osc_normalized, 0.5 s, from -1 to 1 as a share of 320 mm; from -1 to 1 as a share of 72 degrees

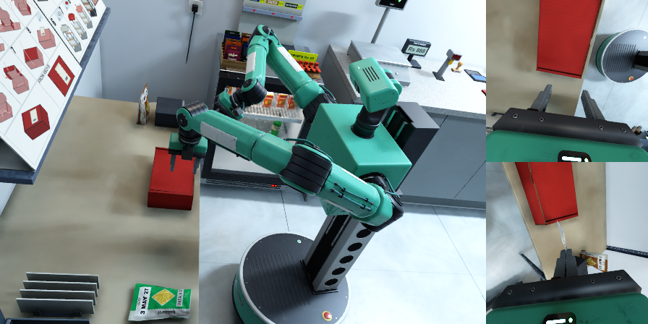R 511 -261 194, 67 -10 -73, 72 -12 68, 0. L 631 1 202, 3 -1 -100, -99 15 -4, 60. Base. Camera 799 865 1052, -29 -69 -66, -96 21 20

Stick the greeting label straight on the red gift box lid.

[0.128, 0.164, 0.009, -0.079, -0.098, -0.070, 1.00, 0.084, -0.108, -0.114, -0.177, 0.042, 0.000, -0.41, 0.000, 0.000, 0.000]
